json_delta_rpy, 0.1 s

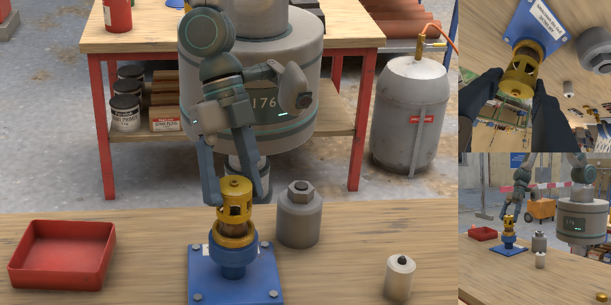R 574 -181 170, 53 13 -84, -24 97 0, 56. Camera 1311 -430 721, -82 24 -53, 28 96 0

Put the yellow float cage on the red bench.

{"arm": {"position": {"x": 1.8, "y": -10.2, "z": 7.6}, "rotation": {"roll": -0.1, "pitch": -0.5, "yaw": 0.4}, "grip": 0.55}}
